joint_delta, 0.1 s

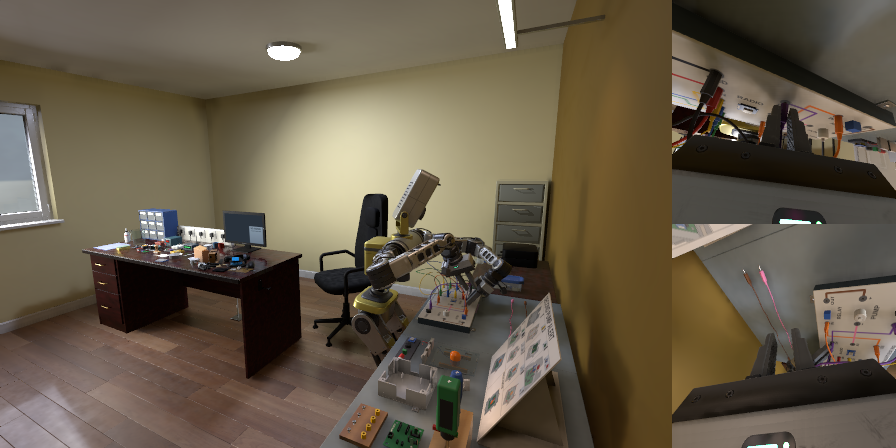R joints 111 78 -85 134 98 -76 -30, 373 -223 211, 43 29 -85, -90 10 -42, 22. L joints 83 18 -91 83 122 -93 -101, 348 8 58, -60 -15 -79, 24 -97 1, 11. Torso joints 323. Base. Camera 503 -1554 671, -46 87 -17, 89 46 -2

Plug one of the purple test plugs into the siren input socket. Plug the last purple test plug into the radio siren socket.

R500499500498501499499500 L492499494501487510497489 B500500500
